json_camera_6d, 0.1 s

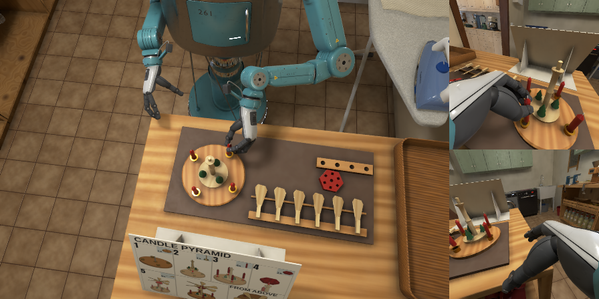R -193 -156 1066, 58 68 44, -64 72 -28, 96, tips 15 -12 123, 21 106 124, 4 106 125. L 17 -12 971, -59 57 56, -51 -81 29, 7, tips 15 -36 124, 24 -56 125, 6 -59 125. Base. Camera 1034, -3 -33 -94
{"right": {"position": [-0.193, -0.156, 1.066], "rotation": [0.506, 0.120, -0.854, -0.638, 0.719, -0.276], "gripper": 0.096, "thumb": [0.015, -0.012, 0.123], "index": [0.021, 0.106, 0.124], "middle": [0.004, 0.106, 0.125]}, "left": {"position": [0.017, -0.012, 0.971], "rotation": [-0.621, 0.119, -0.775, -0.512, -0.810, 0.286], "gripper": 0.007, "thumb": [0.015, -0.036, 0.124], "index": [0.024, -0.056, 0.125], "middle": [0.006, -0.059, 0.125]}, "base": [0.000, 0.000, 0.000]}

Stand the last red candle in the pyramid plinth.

{"right": {"position": [-0.193, -0.156, 1.066], "rotation": [0.506, 0.120, -0.854, -0.638, 0.719, -0.276], "gripper": 0.096, "thumb": [0.015, -0.012, 0.123], "index": [0.021, 0.106, 0.124], "middle": [0.004, 0.106, 0.125]}, "left": {"position": [0.017, -0.011, 0.972], "rotation": [-0.620, 0.118, -0.776, -0.512, -0.810, 0.286], "gripper": 0.000, "thumb": [0.016, -0.048, 0.120], "index": [0.023, -0.052, 0.123], "middle": [0.006, -0.053, 0.123]}, "base": [0.000, 0.000, 0.000]}
